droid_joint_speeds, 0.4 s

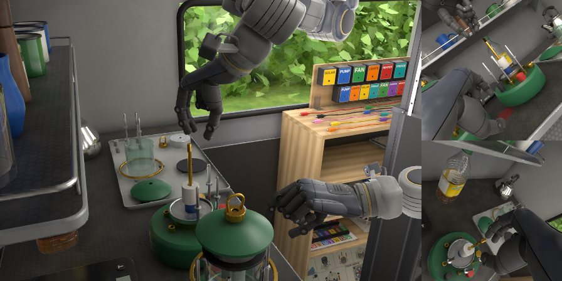R joints -11 103 -103 49 74 -112 121, 574 -17 260, 3 -6 -100, 35 -94 6, 24, tips 15 27 124, 24 67 125, 6 67 125, -10 40 66, -21 39 60. L joints 85 49 -127 111 -40 -10 80, 459 89 88, 52 -37 -77, -63 44 -64, 29, tips 15 -16 124, 15 -77 125, 6 -44 74, -10 -40 66, -21 -39 59. Torso joints 643. Base. Camera 858 524 503, -45 -80 -40, -87 50 0

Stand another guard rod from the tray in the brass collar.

[1.16, 0.33, 0.32, 1.29, -0.05, 0.37, -0.52, 0.75, 0.000, 0.000, 0.000, 0.000, 0.000, 0.000, 0.000, 0.000, 0.000, 0.000, 0.000, 0.000, 0.000, 0.000, 0.000, 0.00, 0.01, 0.00, 0.00, 0.00, 0.01, 0.01, 0.70, 0.000, 0.000, 0.000, 0.000, 0.000, 0.000, 0.000, 0.000, 0.000, 0.000, 0.000, 0.000, 0.000, 0.000, 0.000, -0.002, 0.000, 0.000, 0.000]
